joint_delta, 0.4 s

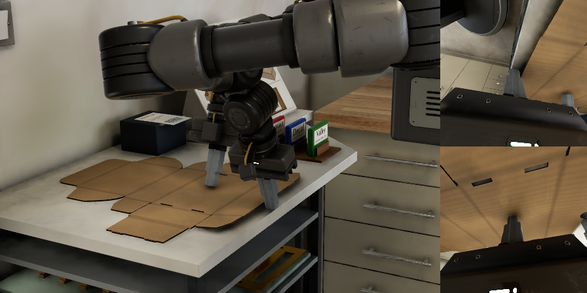R joints 82 9 -96 78 -62 1 67, 551 19 927, 1 35 -94, -100 -3 -2, 0. L joints 82 26 -102 124 -59 -16 94, 389 65 927, 1 -36 -93, 100 3 0, 0. Torso joints 802. Camera -226 1183 1403, 52 -81 -28, -84 -54 -3

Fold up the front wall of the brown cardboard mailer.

R489493491484503505489500 L499505503488505511485501 T499
